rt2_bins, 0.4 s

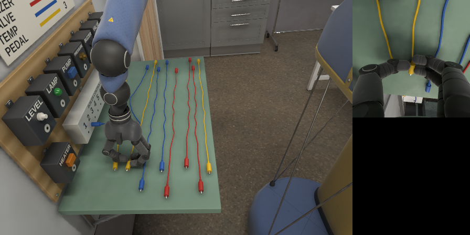R 767 75 807, 7 12 -99, -100 2 -7, 5, tips 0 -13 155, 15 11 157, -15 17 159. Base. Camera 534 523 1410, 10 -73 -67, -99 -4 -9

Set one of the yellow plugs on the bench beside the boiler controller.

0 128 128 133 128 128 128 255 128 129 127 128 128 128 128 127 128 128 128 128
